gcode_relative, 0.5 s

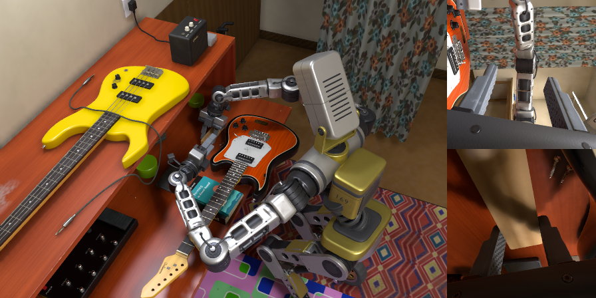R 571 58 52, 2 37 -93, -97 -21 -10, 39. L 414 195 241, 16 -99 4, -24 0 97, 56. Base. Camera -360 962 1368, 47 -50 -73, -75 -66 -3

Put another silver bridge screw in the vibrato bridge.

T1 G91 G1 X-22.8 Y9.0 Z64.2 A9.4 B-21.5 C7.1 S0.2
